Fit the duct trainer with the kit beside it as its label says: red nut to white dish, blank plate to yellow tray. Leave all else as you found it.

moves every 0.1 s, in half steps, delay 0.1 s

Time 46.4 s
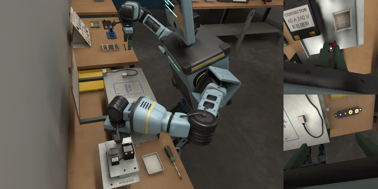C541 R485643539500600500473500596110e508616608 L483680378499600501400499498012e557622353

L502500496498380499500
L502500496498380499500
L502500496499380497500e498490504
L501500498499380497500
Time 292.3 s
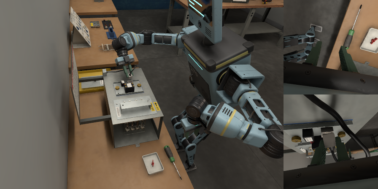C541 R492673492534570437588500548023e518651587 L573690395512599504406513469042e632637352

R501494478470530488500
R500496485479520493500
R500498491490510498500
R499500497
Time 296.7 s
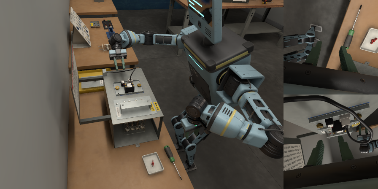C541 R474662502522550416597500526034e522654594 L573690395512599504406513469042e632637352

R480476519
R491490509
R499500502
hold
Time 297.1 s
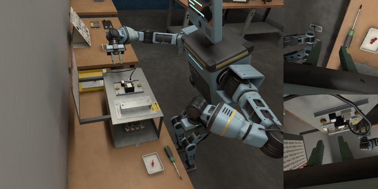C541 R472659505522550416597500526034e521651593 L573690395513599504406513469042e632637352

hold
hold
hold
hold
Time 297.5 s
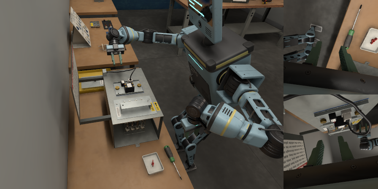C541 R472659505522550416597500525034e521651593 L573690395512599504406513469042e632637352

hold
hold
hold
hold
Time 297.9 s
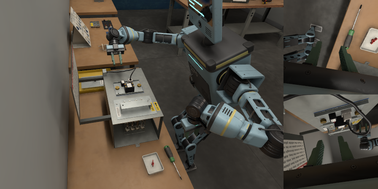C541 R472659505522550416597500525034e521651593 L573690395512599504406513469042e632637352

done
